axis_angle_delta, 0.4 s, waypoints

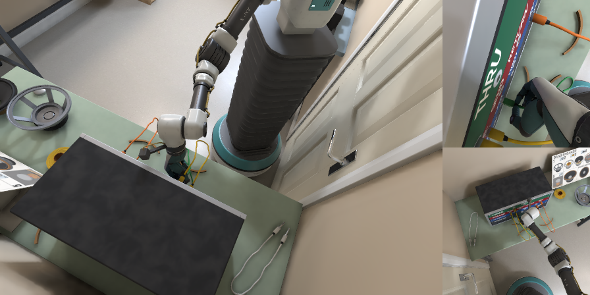R 537 -542 912, 74 38 -55, -37 -45 -82, 0, tips 17 36 106, 19 54 107, 7 44 69, -10 41 62, -21 40 56. Base. Camera 763 -548 1632, -43 20 -88, 19 97 12

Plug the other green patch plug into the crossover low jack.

position: 0.0 0.0 0.2; rotation: -0.02 -0.66 0.75 0.3; gripper: 0.7; thumb: 0.0 -0.7 0.0; index: -0.2 1.0 0.1; middle: -0.1 0.1 0.2; ring: 0.0 -0.1 0.2; little: 0.1 0.0 0.0
base: 0.1 -0.1 0.0
